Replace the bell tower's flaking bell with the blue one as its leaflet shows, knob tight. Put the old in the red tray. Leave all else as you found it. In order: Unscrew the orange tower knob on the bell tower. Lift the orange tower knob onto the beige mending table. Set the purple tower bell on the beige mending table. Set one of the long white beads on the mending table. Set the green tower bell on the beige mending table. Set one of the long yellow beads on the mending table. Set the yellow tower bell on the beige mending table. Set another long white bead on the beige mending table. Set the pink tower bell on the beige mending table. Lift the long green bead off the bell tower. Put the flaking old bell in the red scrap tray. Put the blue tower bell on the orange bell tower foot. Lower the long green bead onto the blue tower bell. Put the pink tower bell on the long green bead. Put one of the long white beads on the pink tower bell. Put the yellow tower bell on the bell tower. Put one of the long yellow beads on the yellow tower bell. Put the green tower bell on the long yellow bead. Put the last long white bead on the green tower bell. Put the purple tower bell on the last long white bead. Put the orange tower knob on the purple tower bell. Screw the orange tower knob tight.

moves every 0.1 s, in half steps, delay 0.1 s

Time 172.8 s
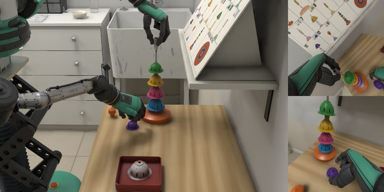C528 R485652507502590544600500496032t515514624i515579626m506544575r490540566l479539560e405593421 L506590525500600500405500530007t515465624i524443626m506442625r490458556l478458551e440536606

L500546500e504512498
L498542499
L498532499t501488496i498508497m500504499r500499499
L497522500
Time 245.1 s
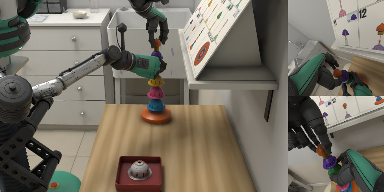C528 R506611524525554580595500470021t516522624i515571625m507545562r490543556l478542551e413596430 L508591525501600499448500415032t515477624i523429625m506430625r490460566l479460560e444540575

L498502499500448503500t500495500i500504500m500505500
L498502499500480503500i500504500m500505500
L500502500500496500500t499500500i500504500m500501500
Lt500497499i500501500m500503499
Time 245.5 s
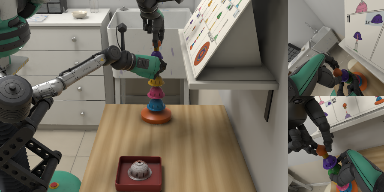C528 R506611524525554580595500470021t516522624i515571625m507545562r490543556l478542551e413596430 L508591525500600500477500403025t515473625i523434625m507433626r490460566l479460560e441544560

Lt501485496i499505499m499508497r500500498l500500498
L498502499500502500500t502475492i499510497m499513495r500500497
L500502500502528501500l501500497
L502502501502562501500t502478493r500500497
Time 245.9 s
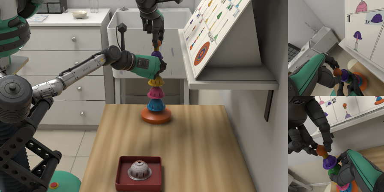C528 R506611524525554580595500470021t516522624i515571625m507545562r490543556l478542551e413595430 L507591525500600500474500403022t516470624i524434625m506433626r490460564l479460558e441544561

L503504503500580500500t500479493r500500497l501500498e514476600
L503504503500582500500i498511497r500500497l500500498
L504506501499582502500t497476491i498512496m500512495r500500497l500500498
L504504501500582503500t497473490i498513496m500513495r500500497l500500498
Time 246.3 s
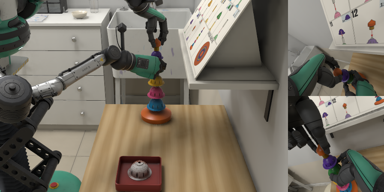C528 R506611524525554580595499470021t516522624i515571625m507545562r490543556l478542551e413596430 L507591525500600500425500433021t519471624i523435625m505435625r490460561l479460555e444540579

L504504501500556500500t496473490l500499498
L504504501500524500500r500499498l500499498
L503504500500506500500t495473490m501512495l500499498
hold
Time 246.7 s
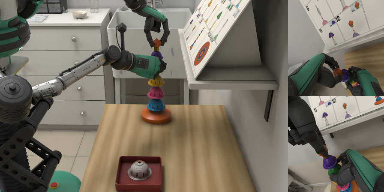C528 R506611524526554580595499470021t516522624i515571625m507545562r490543556l478542551e413596430 L507591525500600500408500462021t519471624i523435625m505435625r490460558l479459553e444540591

L504504501500502500500t494473490r499499499l500499499
L504506501500534500500
L504506501500572500500
L504504501500562500500r500499499
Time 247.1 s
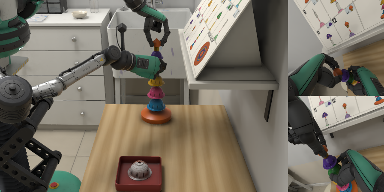C528 R506611524526554580595499470021t516522624i515571625m507545562r490543556l478542551e413596430 L507591525500600500402500478021t519471624i523435625m506435625r490459557l478458551e443540594

L504504501500528500500
Rt500543481i507457480 Lt493473490r500499499
hold
L504504501500504500500
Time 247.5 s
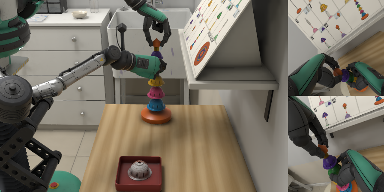C528 R506611524526554580595499470021t516522624i515571625m507545562r490543556l478542551e413596430 L507591525500600500400500499021t518471624i523435625m506435625r490458556l478458551e442542601

L504506501500534500500e493504526
L504506501502572501500
L504504501500562500500t493473489r500499500
L506504502500528500500
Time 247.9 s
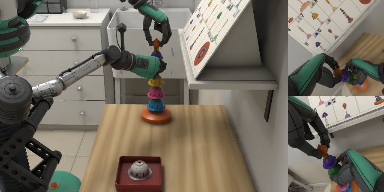C528 R506611524526554580595500470021t515523624i515571625m507545562r490543556l478542551e413596430 L507591525500600500405500530021t517471624i523435625m506435626r490458556l478458551e441543606

hold
L506504500
L504504501500504500500
L504506501499534502500
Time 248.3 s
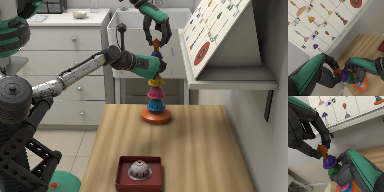C528 R506611524526554580595500470021t515523624i515571625m507545562r490543556l478542551e413596430 L507591525500600500407500536021t517471624i523435625m506435626r490457556l478458551e441544608

L504506501499570502500
L504504501500562500500e499518510
L506504500500530500500t492473490i499512496
hold
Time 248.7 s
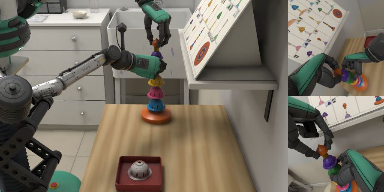C528 R506611524526554580595500470021t515523624i515571625m507545562r490543556l478542551e413596430 L507591525500600500426500567021t517471624i523435625m506435626r490457556l478458551e441548610

hold
hold
L504504501500542500500
L504504501500578500500
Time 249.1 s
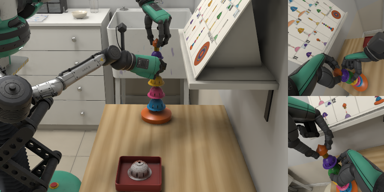C528 R506611524526554580595500470020t515523624i515571625m507545562r490543556l478542551e413596430 L507591525500600500430500571021t515471624i524436625m506435626r490457556l478458551e441548610

L506504500500560500500
L506504500500524500500
hold
Lt489473489i498510497
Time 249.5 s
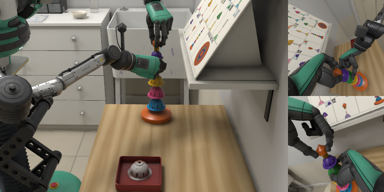C528 R506611524526554580595500470020t515523624i515571625m507545562r490543556l478542551e413596430 L507591525500600500457500590020t519471624i524437625m506435625r490457556l478458551e442552608

L506504500499508502500t490469486i498512496m500514494
L506504500500540500500t493460480i497517494m500519491
L506504500500574500500t493459479i497518493
L504504498499562502500
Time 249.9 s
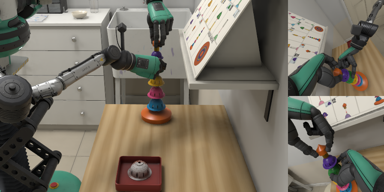C528 R506611524526554580595500470020t515523624i515571625m507545562r490543556l478542551e413596430 L507591525501600500475500597019t522470624i523435625m506436625r490457556l478458551e443554606

L501504498500528500500t488460479i498519492
hold
Li498518493
Lt493466484i498514495m499515493
L501502498t494487496i499505498m500506498
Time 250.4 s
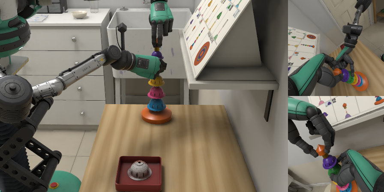C528 R506611524526554580595500470020t515523624i515571625m507545562r490543556l478542551e413596430 L507591525501600500494500600018t524469624i523437624m506436625r490457556l478458551e444555600

L501500498t500501500i500499500m501500500
Li500499500m501499500
L501500498t499501500i500498500m500498500
L503500500t498501500i500498500m500498500
Rt500534487i505464486 Lt497505500i500495500m500495500r500500501l500500501
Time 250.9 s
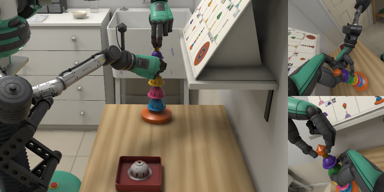C528 R506611524526554580595500470020t515523624i516571625m507545562r490543556l478542551e413596430 L507591525500600500495500600022t525472624i523435625m507434625r490457556l478458551e444555600

R500506500t500514497i502485497 Lt493512500i500489501m500490500r500502503l501502503
R500500500t500499500i500501500 Lt491515500i500488501m500489500r500501503l501503504
R500498500500500500500t500499500 Lt493509500i500493501r500502506l501503504
Rt500499500i500502500 L499498502t497503500i500497500l500501505
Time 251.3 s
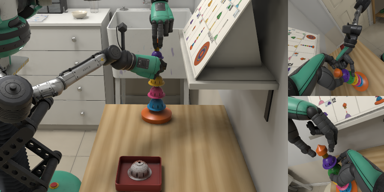C528 R506611524525555580595500470022t515521624i516572625m507545562r490543556l478542551e413596430 L508591525500600500495500600043t519482624i523425625m506425625r490458559l479460554e444555599

Rt500499500i500502500 L499488502t499499500r500500504
R498500499t500495500i500505500m500500501r500500501l500500501 L500474500r500500502l500499503
R495498488t500489500i500510500m500499505r500498503l500499501 L497452500r500500502e500472497
R491498474t500492500i500507500m500498507r500497504l501498505 L492436506500496500500e498464506
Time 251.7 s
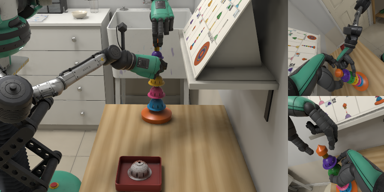C528 R506611524525554580595500470027t515519624i516575625m507545563r490543556l478542552e413596430 L508588525500600500495500600049t516485624i523422625m507422625r490459564l478461559e444554599

R484494454t500496500i500503500m500498508r500498507l500499504 L481446525500486500500r500500502
R480488438m500500506l500499503 L465462544500476500500
R476478427490496502500t500501500m500500504r500500504l500500502 L456480557500470500500
R478466422480492504500m500500503r500500502 L453490560499468502500
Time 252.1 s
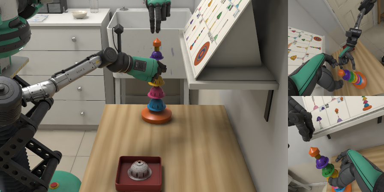C528 R503610514526554580595500470036t515511624i516582625m507543571r490540563l478540556e408593423 L504577530501600500485500599048t515485624i523422625m507422625r490459566l479461560e442549607

R481460425475490507500r500500502l500500502 L454494558499466502500
R484462433474490509500 L456496557500466503500e451488574
R488468450475492507500l500500502 L454494556502468501500e449492567
R491478468482494506500 L454494558500468500500e445494563
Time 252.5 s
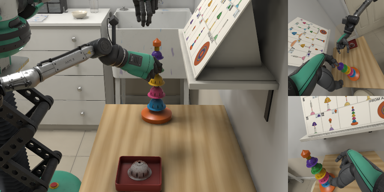C528 R498603498518568571597499476035t515512624i516582625m507543574r490540566l478540558e402579412 L494575543500600500461500592048t515485624i523422625m507422625r490459566l479461560e432548626

R496488483 L456494557499468502500e443498559
L457494555500470503500
Rl501499500 L466498542502476501500
L478494528500484500500
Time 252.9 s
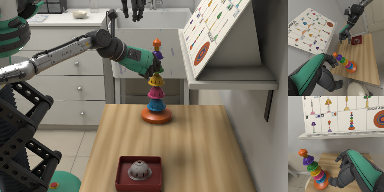C528 R497601493515574566598500478035t515512624i516582625m507543574r490540566l478540559e402576411 L484574556500600499440501580048t515485624i523422625m507422625r490459566l479461560e420548639

L490498515502492501500
L496500505
hold
hold
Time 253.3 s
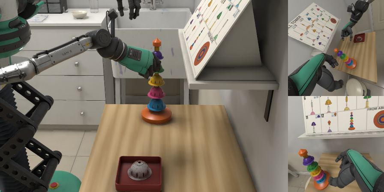C528 R497600493515574566598500478035t515512624i516582625m507543574r490540566l479539559e402576411 L481574560500600500433500575048t515485624i523422625m507422625r490459566l479461560e416548642

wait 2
L499498502
hold
L497498500
hold
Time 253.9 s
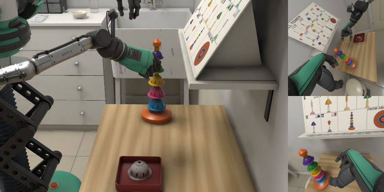C528 R497601493515574566598500478035t515512624i516582625m507543574r490540566l479539559e402576411 L480574560500600500434500575048t515485624i523422625m507422625r490459566l479461560e416548642

hold
hold
hold
hold
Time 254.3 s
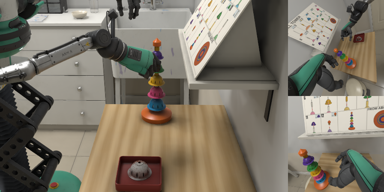C528 R497601493515574566598500478035t515512624i516582625m507543574r490540566l479539559e402576411 L480573560500600500434500575048t515485624i523422625m507422625r490459566l479461560e416548642

hold
hold
hold
hold
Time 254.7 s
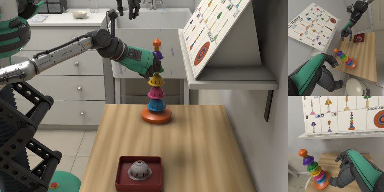C528 R497601493515574566598500478035t515512624i516582625m507543574r490540566l479539559e402576411 L480573560500600500434500575048t515485624i523422625m507422625r490459566l479461560e416548642

done
